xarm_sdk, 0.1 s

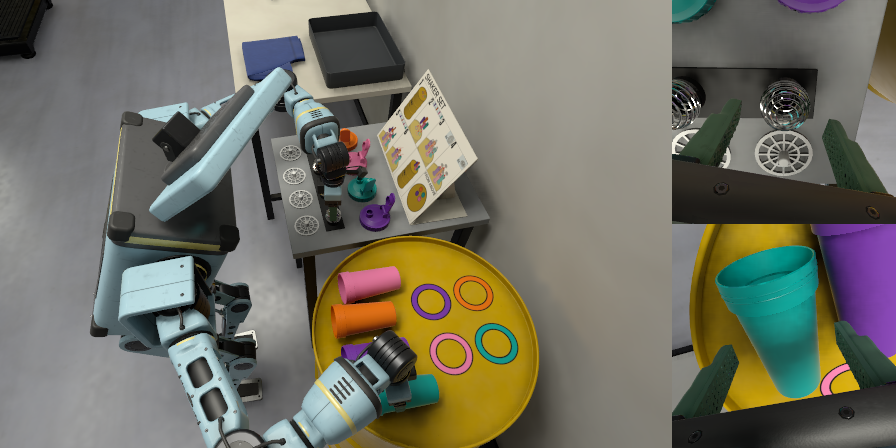R 484 -456 94, 15 -1 -99, 7 100 0, 85. L 461 95 73, 0 -1 -100, -21 -98 0, 72. Base. Camera 289 -697 1078, 13 58 -80, 98 -21 1
right.set_servo_cartesian([484.1, -456.4, 94.3, -179.9, 8.4, 176.1])
right.set_gripper_position(657)
left.set_servo_cartesian([460.9, 94.9, 72.5, 179.7, -0.3, -12.2])
left.set_gripper_position(556)
base.move(0.0, 0.0, 0.0)

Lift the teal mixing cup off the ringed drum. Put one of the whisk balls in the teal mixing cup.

right.set_servo_cartesian([482.1, -458.4, 76.6, -180.0, 8.4, 176.2])
left.set_servo_cartesian([460.7, 93.9, 59.7, 179.7, -0.3, -12.2])
base.move(-0.1, 0.0, 0.0)
